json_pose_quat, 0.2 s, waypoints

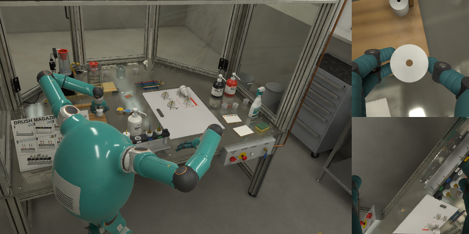R 243 -380 345, 5 41 -91, -20 90 39, 126, tips 0 -75 146, 12 74 147, -12 74 147. L 403 421 151, 32 30 -90, 64 -77 -3, 36, tips 0 26 145, 12 -26 146, -12 -28 146. Base. Camera -732 -820 1334, 71 40 -58, 56 -82 11
{"right": {"position": [0.243, -0.380, 0.345], "rotation": [0.044, -0.094, 0.973, 0.205], "gripper": 0.126, "thumb": [0.000, -0.075, 0.146], "index": [0.012, 0.074, 0.147], "middle": [-0.012, 0.074, 0.147]}, "left": {"position": [0.403, 0.421, 0.151], "rotation": [0.092, -0.917, -0.329, -0.206], "gripper": 0.036, "thumb": [0.000, 0.026, 0.145], "index": [0.012, -0.026, 0.146], "middle": [-0.012, -0.028, 0.146]}, "base": [0.000, 0.000, 0.000]}

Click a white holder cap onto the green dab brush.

{"right": {"position": [0.243, -0.381, 0.344], "rotation": [0.043, -0.094, 0.973, 0.205]}, "left": {"position": [0.405, 0.373, 0.179], "rotation": [0.067, -0.939, -0.275, -0.194], "gripper": 0.022, "thumb": [0.000, 0.000, 0.135], "index": [0.012, -0.005, 0.140], "middle": [-0.012, -0.005, 0.139]}}
